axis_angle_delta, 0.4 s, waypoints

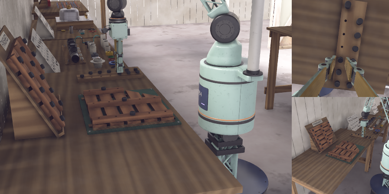R 521 -244 65, 0 0 -100, -1 -100 0, 35. Base. Camera 857 1799 613, -22 -92 -33, -97 23 -1

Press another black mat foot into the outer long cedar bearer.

position: 0.0 0.0 -1.2; rotation: -0.46 -0.85 -0.25 0.1
base: 0.0 0.0 0.0
